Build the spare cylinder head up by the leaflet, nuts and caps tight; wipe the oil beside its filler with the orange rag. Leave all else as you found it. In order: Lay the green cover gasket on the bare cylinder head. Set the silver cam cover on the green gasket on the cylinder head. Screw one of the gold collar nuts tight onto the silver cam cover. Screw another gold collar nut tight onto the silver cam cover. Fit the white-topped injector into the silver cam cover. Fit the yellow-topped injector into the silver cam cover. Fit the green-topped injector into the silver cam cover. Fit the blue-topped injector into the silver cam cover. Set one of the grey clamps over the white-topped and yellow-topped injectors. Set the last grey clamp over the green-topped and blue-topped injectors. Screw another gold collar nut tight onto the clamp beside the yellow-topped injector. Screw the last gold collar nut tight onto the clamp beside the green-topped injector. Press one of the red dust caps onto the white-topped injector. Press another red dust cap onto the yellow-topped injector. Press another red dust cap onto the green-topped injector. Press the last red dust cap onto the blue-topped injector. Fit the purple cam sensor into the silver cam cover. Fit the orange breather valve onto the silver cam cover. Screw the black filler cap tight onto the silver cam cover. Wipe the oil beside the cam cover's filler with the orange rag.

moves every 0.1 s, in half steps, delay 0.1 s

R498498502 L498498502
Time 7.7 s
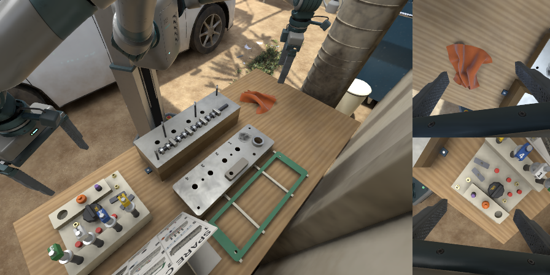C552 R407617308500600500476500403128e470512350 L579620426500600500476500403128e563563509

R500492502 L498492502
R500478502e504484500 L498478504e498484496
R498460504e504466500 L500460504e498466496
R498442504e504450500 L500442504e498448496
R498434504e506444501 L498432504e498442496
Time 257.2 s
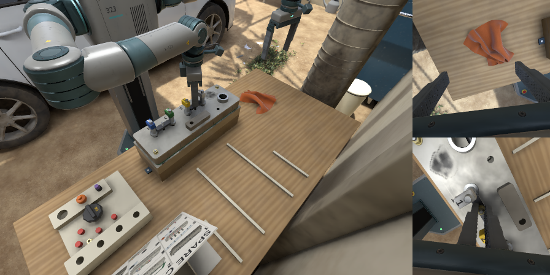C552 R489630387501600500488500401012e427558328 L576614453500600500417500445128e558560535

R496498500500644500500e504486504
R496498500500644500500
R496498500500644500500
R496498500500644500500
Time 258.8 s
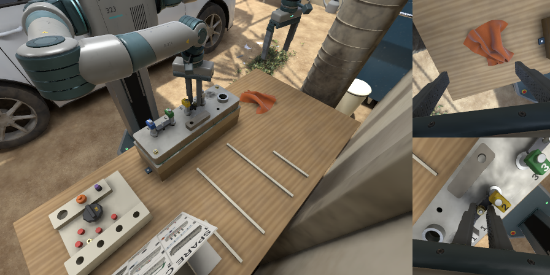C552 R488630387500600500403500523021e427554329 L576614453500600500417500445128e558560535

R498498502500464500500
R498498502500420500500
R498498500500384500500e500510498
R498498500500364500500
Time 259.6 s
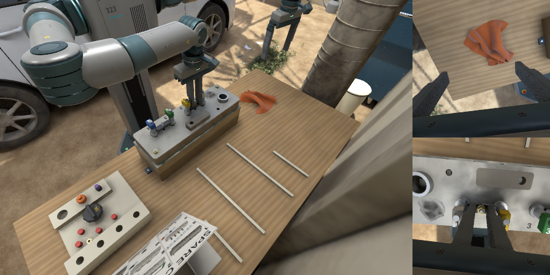C552 R488630387500600500438500422021e428557328 L576614453500600500417500445128e558560535

R498498500500358500500
R498498500500356500500
R498498500500356500500
R498500500500356500500e502508500
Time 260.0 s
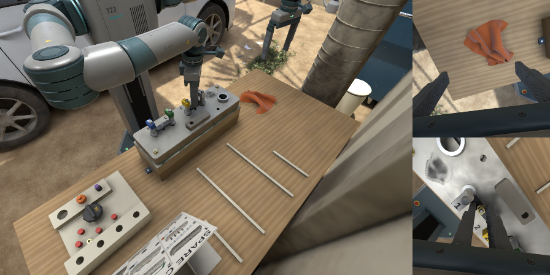C552 R489630387500600500514500401021e428559328 L576614453500600500417500445128e558560535

R496500500500356500500
R496498500500356500500
R496498502500356500500
R498498502500358500500
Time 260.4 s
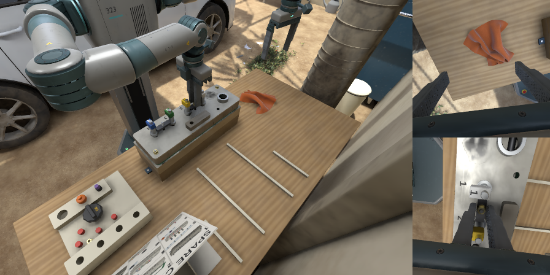C552 R488630387500600500581500441021e428561328 L576614453500600500417500445128e558560535

R498498502500358500500
R498498500500356500500e502508500
R496498500500356500500
R498498500500356498500
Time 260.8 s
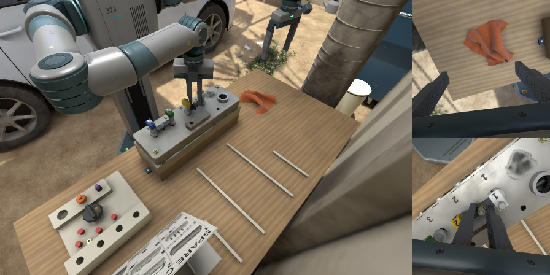C552 R489630387500600500598500517021e428562328 L576614453500600500417500445128e558560535

R496500500500356498500
R498498500500356500500e502510500
R498498500500356500500
R498498502500356500500
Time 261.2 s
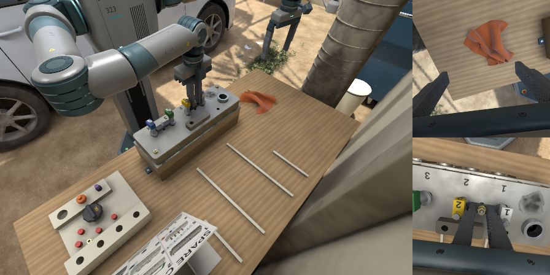C552 R489630387500600500555500583021e428564328 L576614453500600500417500445128e558560535

R498500502500358500500e498506498
R496500500500360500500
R496498500500394500500
R496498500500436500500
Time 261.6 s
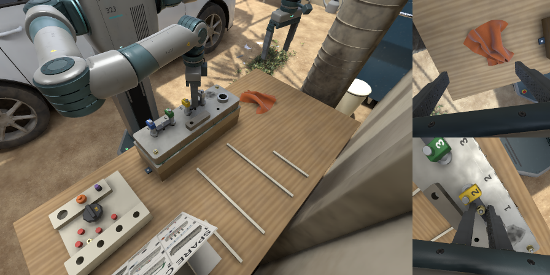C552 R489630387500600500483500598021e428565328 L576614453500600500417500445128e558560535

hold
R498498500500492500479
hold
hold
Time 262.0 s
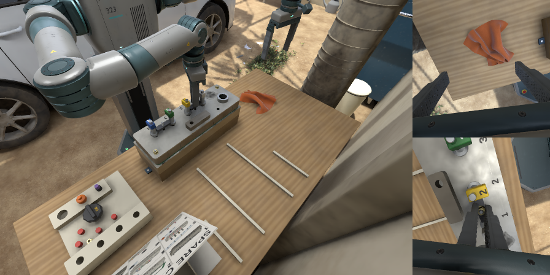C552 R488630387500600500471500596012e428565328 L576614453500600500417500445128e558560535

hold
R498498500500504500500
R498498500500536500500
R498498500500580500500
R498498500500616500500
R498498500500636500500e500494500
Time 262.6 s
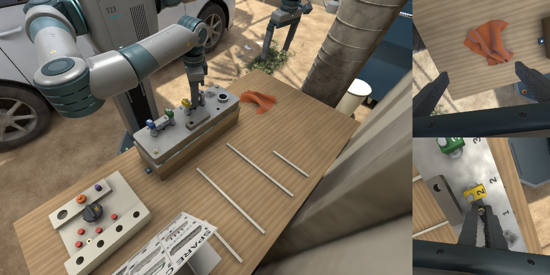C552 R488630387500600500495500600012e428565328 L576614453500600500417500445128e558560535

R498498500500642498500
R498498500500644500500
R498498500500644500500
R498498500498642500500e500488500
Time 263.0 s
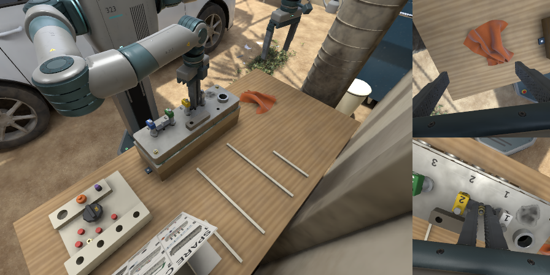C552 R488630387500600500568500574012e428564328 L576614453500600500417500445128e558560535

R498498500498642500500
R496498500498644500500
R496498500498644500500
R496498500500644500500
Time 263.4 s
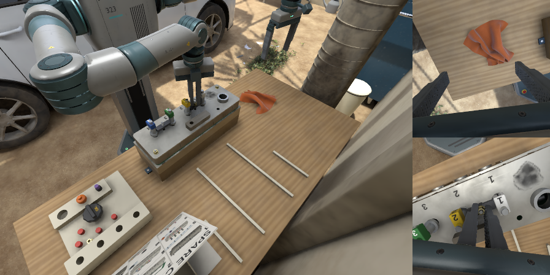C552 R489630388500600500600500503012e428562328 L576614453500600500417500445128e558560535

R496498500500644500500e502490502
R496498500500644500500
R496498500500644500500
R496498500500644500500
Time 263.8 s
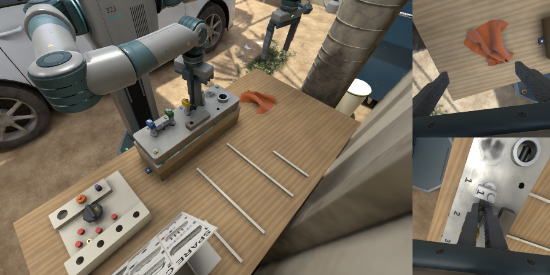C552 R489630388500600500571500430012e428561328 L576614453500600500417500445128e558560535

R496498500500644500500e502490502
R496498500500640500500
R496498500500606500500
R494498499500564500500
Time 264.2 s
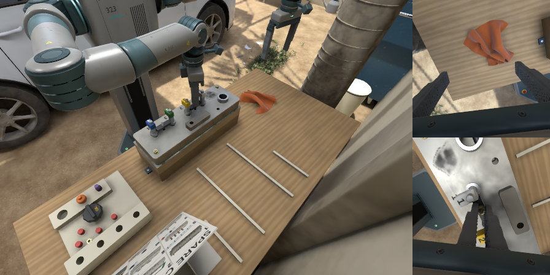C552 R489630387501600500499500400012e428559328 L576614453500600500417500445128e558560535

hold
hold
hold
hold
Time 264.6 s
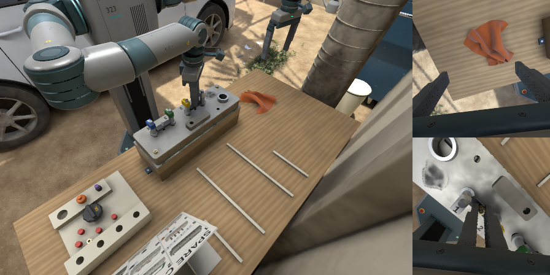C552 R489630387501600500480500402012e427559328 L576614453500600500417500445128e558560535

R496498502500506500500
R496498502500514500500
R496498502500520500500
R496498502500524500500
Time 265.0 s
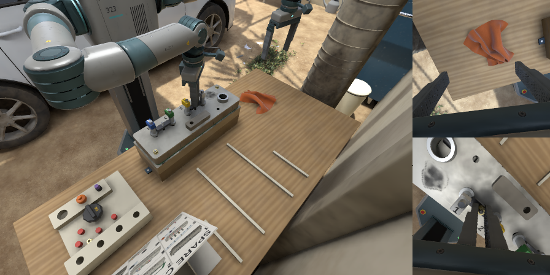C552 R489630387501600500476500403012e427559328 L576614453500600500417500445128e558560535

R494498501500524500500
R494498501500524500500
R494498501500524500500
R494498501500524500500
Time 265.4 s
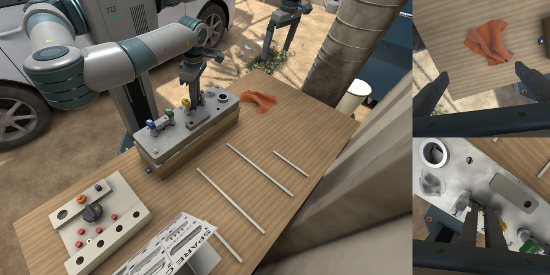C552 R489630387501600500462500407012e427559328 L576614453500600500417500445128e558560535

R494498501500524502500
R496498502500524502500
R496498502500524500500
R496498502500524500500e502492502
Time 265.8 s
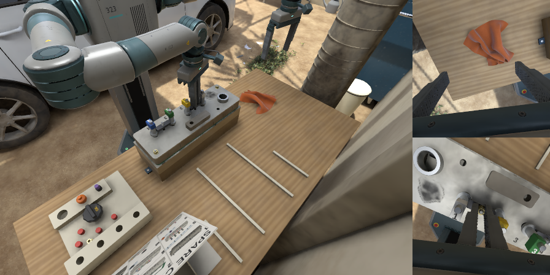C552 R489630387501600500450500414012e428558328 L576614453500600500417500445128e558560535

R496498502500524500500
R496498502500524500500
R496498502500524500500
R496498502500524500500
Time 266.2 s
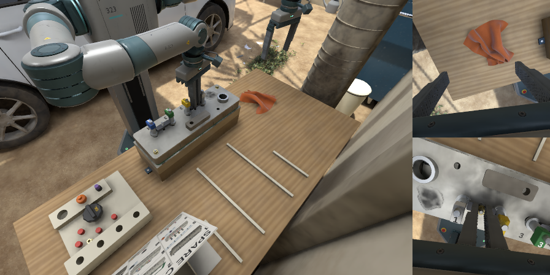C552 R489630387501600500438500421012e427557328 L576614453500600500417500445128e558560535

R496498502500524500500
R496498502500524500500
R496498502500526500500
R496498502500526500500
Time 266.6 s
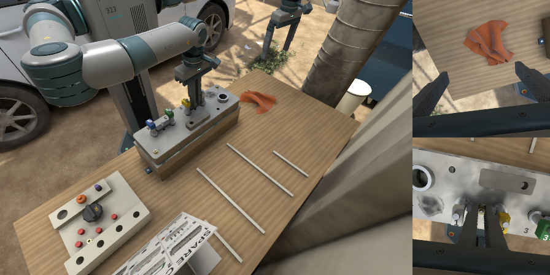C552 R489630387501600500428500431012e427557328 L576614453500600500417500445128e558560535

R496498502500526500500
R496498502500524500500
R496498502500524500500
R496498502500526500500
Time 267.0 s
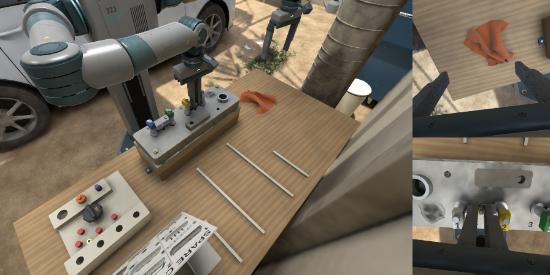C552 R489630387501600500419500441012e427557328 L576614453500600500417500445128e558560535

R496498502500526500500
R496498502500526500500
R496498502500526500500
R496498502500524500500
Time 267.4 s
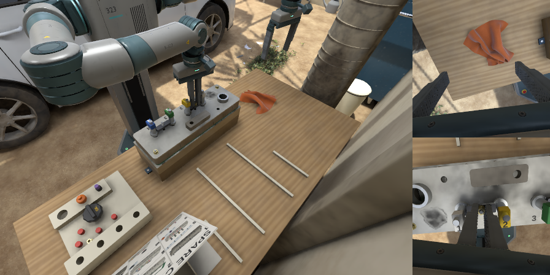C552 R489630387501600500412500453012e428556328 L576614453500600500417500445128e558560535

R496498502500518500500
hold
hold
hold
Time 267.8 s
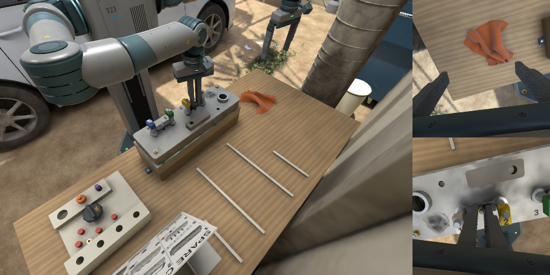C552 R489630387501600500408500461012e428556328 L576614453500600500417500445128e558560535

hold
R496498502502510500500
R496498502502516500500
R496498502502522500500
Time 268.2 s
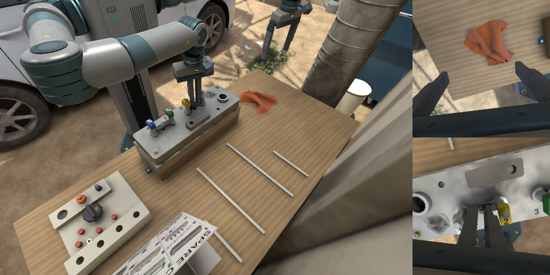C552 R489630387501600500406500465012e427556328 L576614453500600500417500445128e558560535

R496498502500524500500
R496498502500526500500
R496498502500526500500
R496498502500526500500
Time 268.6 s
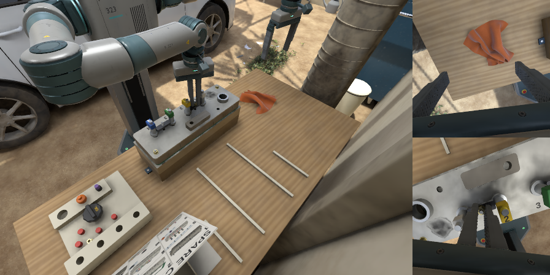C552 R489630387501600500403500477012e427556328 L576614453500600500417500445128e558560535

R496498502500526500500
R496498502500526500500
R496498502500526500500
R496498500500520500500
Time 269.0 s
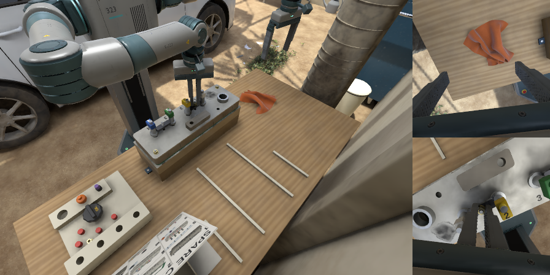C552 R489630387501600500401501490013e428556328 L576614453500600500417500445128e558560535

hold
R496498500
hold
hold
R496498500500502500510
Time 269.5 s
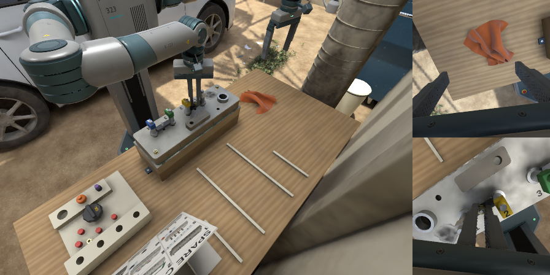C552 R489630387501600500400501494013e428556328 L576614453500600500417500445128e558560535

hold
hold
hold
R498482500e500486502
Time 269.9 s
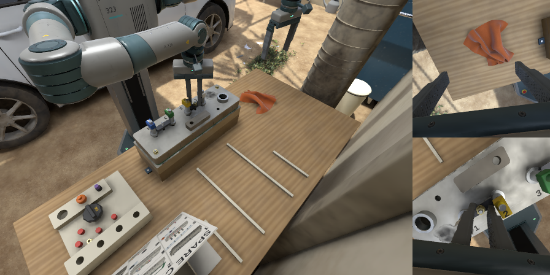C552 R488630387500600500400500495023e427556328 L576614453500600500417500445128e558560535

R498452502e498466504
R498422500
R498400500
R494394497
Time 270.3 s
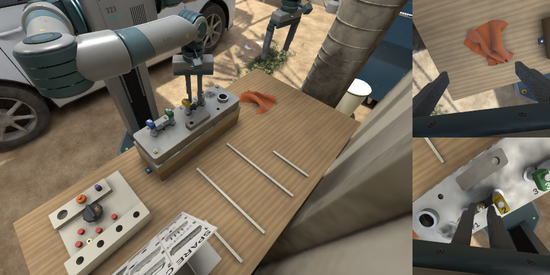C552 R489623387501600500400501495023e427549329 L576614453500600500417500445128e558560535

R491394493
R475416471500498500500
R451454438500494500500
R428492405502492500500
